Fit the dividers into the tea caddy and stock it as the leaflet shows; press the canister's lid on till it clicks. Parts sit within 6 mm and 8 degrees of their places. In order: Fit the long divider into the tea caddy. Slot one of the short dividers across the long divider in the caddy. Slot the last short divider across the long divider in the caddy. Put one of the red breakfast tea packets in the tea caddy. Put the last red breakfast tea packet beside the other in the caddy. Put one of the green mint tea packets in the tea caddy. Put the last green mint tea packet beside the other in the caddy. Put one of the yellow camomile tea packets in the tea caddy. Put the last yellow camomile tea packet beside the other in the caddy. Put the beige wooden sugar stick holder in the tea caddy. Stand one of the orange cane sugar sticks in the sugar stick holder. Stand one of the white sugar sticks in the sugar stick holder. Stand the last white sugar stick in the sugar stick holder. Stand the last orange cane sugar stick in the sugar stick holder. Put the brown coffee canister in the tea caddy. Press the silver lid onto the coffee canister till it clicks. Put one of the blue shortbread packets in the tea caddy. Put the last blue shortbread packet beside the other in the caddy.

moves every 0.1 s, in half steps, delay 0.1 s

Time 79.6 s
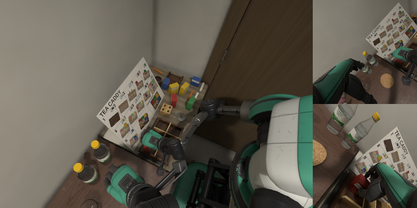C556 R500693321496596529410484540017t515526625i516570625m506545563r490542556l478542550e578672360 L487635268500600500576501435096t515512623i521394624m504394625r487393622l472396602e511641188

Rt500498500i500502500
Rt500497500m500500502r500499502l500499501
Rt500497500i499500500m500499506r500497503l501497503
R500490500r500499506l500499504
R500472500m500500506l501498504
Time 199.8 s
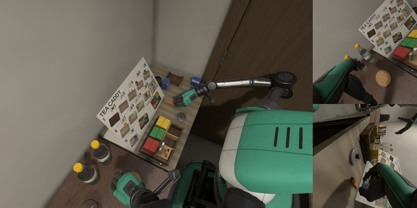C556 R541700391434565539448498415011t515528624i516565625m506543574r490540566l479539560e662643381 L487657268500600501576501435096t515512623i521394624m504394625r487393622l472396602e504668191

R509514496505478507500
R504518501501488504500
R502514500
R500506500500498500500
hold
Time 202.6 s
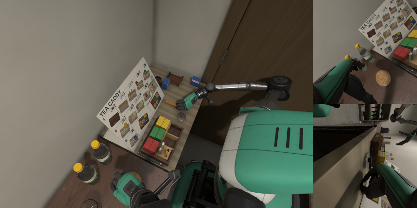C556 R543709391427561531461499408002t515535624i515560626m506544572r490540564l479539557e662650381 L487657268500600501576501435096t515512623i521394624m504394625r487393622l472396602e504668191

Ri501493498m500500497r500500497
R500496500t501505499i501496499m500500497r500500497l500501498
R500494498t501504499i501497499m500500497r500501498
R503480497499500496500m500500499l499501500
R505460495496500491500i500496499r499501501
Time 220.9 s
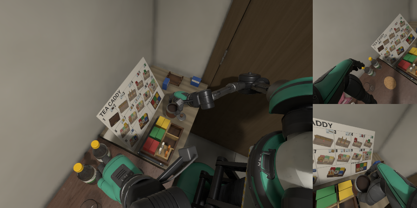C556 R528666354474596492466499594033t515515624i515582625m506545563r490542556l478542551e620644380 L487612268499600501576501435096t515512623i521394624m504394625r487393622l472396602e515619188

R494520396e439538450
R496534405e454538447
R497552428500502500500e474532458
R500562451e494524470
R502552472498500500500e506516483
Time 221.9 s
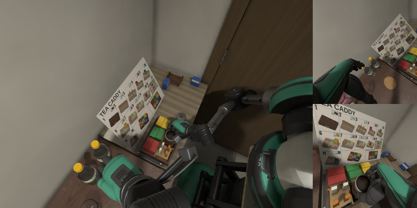C556 R527682328475596491467500594033t515515624i515582625m506545563r490542556l478542551e607656365 L487612268500600501576501435096t515512623i521394624m504394625r487393622l472396602e515619188

hold
R502508498
R502516498502502500500
R500520498
R498520498
R500522500
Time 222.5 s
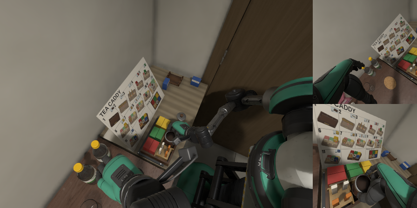C556 R527686327475596492467499595033t515515624i515582625m506545563r490542556l478542551e608657365 L487612268500600501576501435096t515512623i521394624m504394625r487393622l472396602e515619188

R500522500
R500524500
R502528500
R502528500
R500522500
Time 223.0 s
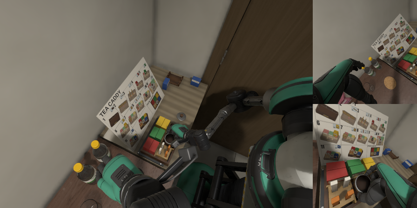C556 R527692327475596492467499595033t515515624i515582625m506545563r490542556l478542551e610658364 L487612268500600501576501435096t515512623i521394624m504394625r487393622l472396602e515619188

R500512500
hold
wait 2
Rt501506500i500494500
Rt500501500i500499500
R500500500t500499500i500501500
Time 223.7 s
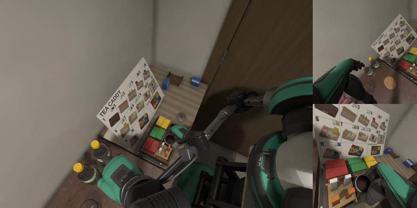C556 R527695327475596492467499595034t515515624i515583625m506545563r490542556l478542551e611659364 L487612268500600501576501435096t515512623i521394624m504394625r487393622l472396602e515619188

Rt500499500i500502500
Rt500498500i500502500
Rt500497500i500503500
Rt500496500i500503500
Rt500495500i500501500m500499504r500500503l500499503
Ri500499500m500498507r500499503
Rm500499509r500498507l501498506
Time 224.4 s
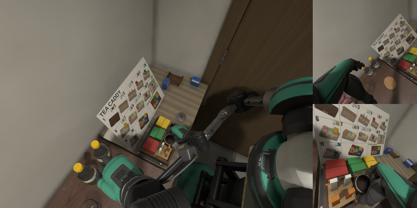C556 R527695327475596492467499595042t515509624i515587625m506544565r490542557l478541552e611659364 L487612268500600501576501435096t515512623i521394624m504394625r487393622l472396602e515619188

R500490500t500507500i500495500m500500508r500498508l501498507e494494507
R500472500t500512500i500490500
R501460504500492498500i500488500
R500458510501482494500t500510500i500488500
R500464527504474493500t500501500i500496500
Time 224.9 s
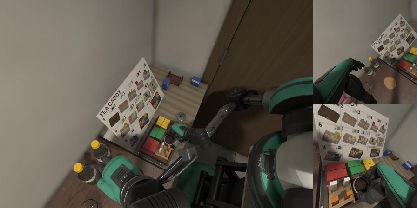C556 R527689328476597492463499593026t515519624i515576625m506543574r490540566l479539560e610657365 L487612268500600501576501435096t515512623i521394624m504394625r487393622l472396602e515619188

R502474547506468491500t500503499i500496499m500500499r500501499l500500499
R506484565506466491500t501499500i500498500m499500500r500501500l501500500
R508490575504466491500t500503500i500496500e550440562
R514498577506466491500t500503500m500500501r500500501e557434559
R523506575506466491500t500504500
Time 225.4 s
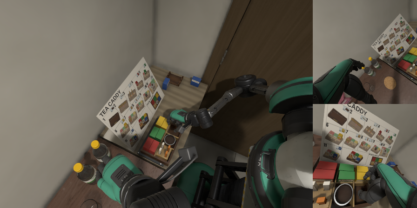C556 R529684343487599491437499578020t515522624i515570625m506543574r490541566l479539560e618646378 L487612268500600501576501435096t515512623i521394624m504394625r487393622l472396602e515619188

R531514572506468493500t500503499i500496499m501500500r500500499
R542524571508468493500t500501500i500499500r501500500
R549532568510466494500t500501500i500498500r500500499
R553536565510466494500t500505499i500495499m500500498r500500499l500501498
R551536556507470495500t500499500i499500500m499500500r499500500l500501500
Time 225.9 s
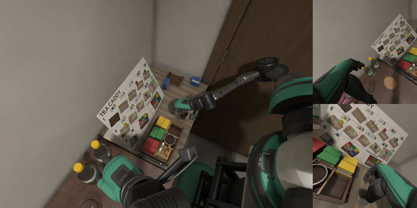C556 R538689361496600496418499557015t515525624i515568625m507543574r490540566l479539560e636628389 L487612268500600501576501435096t515512623i521394624m504394625r487393622l472396602e515619188

R542534544507472497500t500504499i500497499m499500500l500500499
R528530531505480497500t500498501i500503501m500500501r500500501l500500501
R513526515502488498500
R503520503l500500501
R500510498
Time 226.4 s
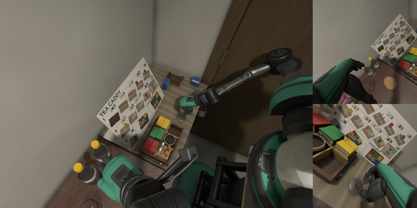C556 R548699371499600501407499537014t515526624i515567625m507543574r490540566l479539559e645617390 L487612268500600501576501435096t515512623i521394624m504394625r487393622l472396602e515619188

hold
hold
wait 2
R498512500
R498526500500498500500
R498528500
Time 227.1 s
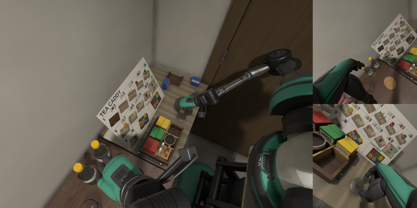C556 R548700371499600501407499537015t515526624i515567625m507543574r490540566l478539560e644618390 L487612268499600501576501435096t515512623i521394624m504394625r487393622l472396602e515619188

R498522500
R502514500
hold
hold
Rt500503500i500497500
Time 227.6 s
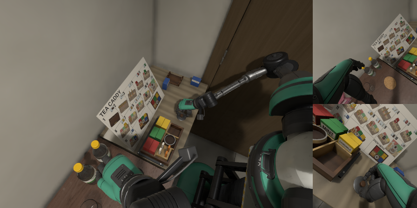C556 R548705371499600501407499537015t515526624i515567625m507543574r490540566l478539560e644621389 L487612268500600501576501435096t515512623i521394624m504394625r487393622l472396602e515619188

Rt500505500i500495500
Rt500505500i500495500
Rt500505500i500495500
Rt500504500i500495500
Rt500500499i500498500
Rt500504498i501495498r500500499l500500499
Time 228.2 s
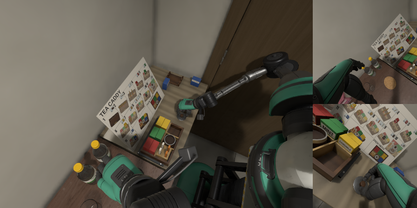C556 R548705371499600501407499537007t515531625i515562626m507543574r490540566l478539560e644621389 L487612268500600501576501435096t515512623i521394624m504394625r487393622l472396602e515619188

Rt501509497i502491496m500500497r500500497l501500497
R498498498t501512497i502489496
R494486490i501490497m500500497r500500497
R488472481500502500500m500500497r500500497l501500498
R481460463500504500500m500500497l501500498
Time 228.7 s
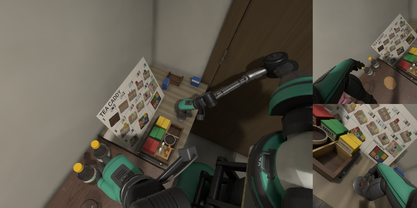C556 R547704370499600501407499537005t515532624i516561625m507543571r490540563l479539557e643621389 L487612268500600501576501435096t515512623i521394624m504394625r487393622l472396602e515619188

R479452444500504498500m500500497r500500497l500500498
R474446431500506498500t501510497m500500497r500500497l500500498
R469446424500506500500e454538494
R466450423500504500500m500500497r500501497l500501498
R462458420500504500500
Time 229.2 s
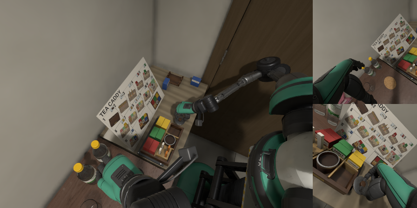C556 R541692355500600501409499541005t515532624i515561625m507544567r490540559l479539554e636628388 L487612268499600501576501435096t515512623i521394624m504394625r487393622l472396602e515619188

R459474417
R455488415m500501498r500501499l500501499
R459500424
R465506435
R476510458r499501499l500501499
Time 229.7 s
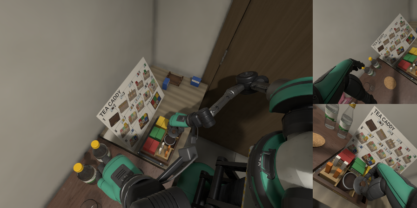C556 R530686334500600501410499543006t515532624i515561625m507544563r490542557l478541552e617644380 L487612268499600501576501435096t515512623i521394624m504394625r487393622l472396602e515619188

R489512477
R498508491
R500504498
hold
hold
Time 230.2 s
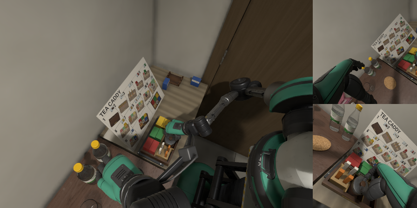C556 R527688327499600501410499543006t515532624i515561625m507545563r490542556l478542551e612648375 L487612268499600501576501435096t515512623i521394624m504394625r487393622l472396602e515619188

hold
R500500502e495494505
R497502503502500500500
hold
R500504500
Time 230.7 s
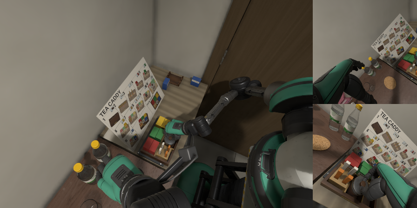C556 R526688328499600501410499543006t515532624i515561625m507545563r490542556l478542551e611648376 L487612268500600501576501435096t515512623i521394624m504394625r487393622l472396602e515619188

hold
R500504500
R500506500
hold
R500502500
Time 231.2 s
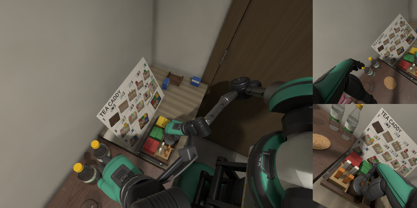C556 R526690328499600502410499543006t515532624i515561625m507545563r490542556l478542551e611648376 L487612268500600501576501435096t515512623i521394624m504394625r487393622l472396602e515619188

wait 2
R500504500
R500508500
R500512500
R502516500
R502518500
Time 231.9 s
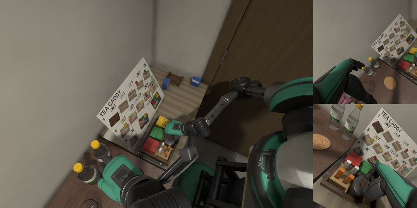C556 R526690328499600502410498543006t515532624i516560625m507545563r490542556l478542551e612648375 L488612268499600501576501435096t515512623i521394624m504394625r487393622l472396602e515619188

R502522500
hold
hold
hold
R502514500
R502508500
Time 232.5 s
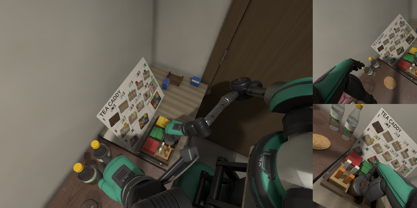C556 R526690328498600501410498543006t515532624i516560625m507545563r490542556l478542551e612648375 L488612268499600501576501435096t515512623i521394624m504394625r487393622l472396602e515619188

R500502500
R500498500t500508498i501493498r500501500
R500496500t500503499i500497499r500501500
Rt500499500i500501500r500499500
Rt500499500i500501500r500499500
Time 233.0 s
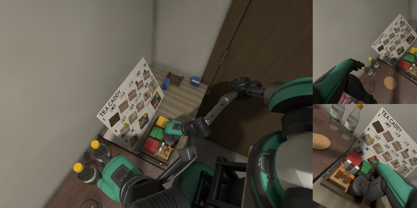C556 R526690328499600501410499543007t515531624i516561625m507545563r490543556l478542551e612648375 L487612268500600501576501435096t515512623i521394624m504394625r487393622l472396602e515619188

Rt500499500i500501500
hold
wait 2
R501482504t501495500i500506500m500500501r500500501l500500501
R503466515502500498500t500489500i499511500m500500502r500500503l500498504
R504468546505500497500i500511500m499499507r500499504l500499503
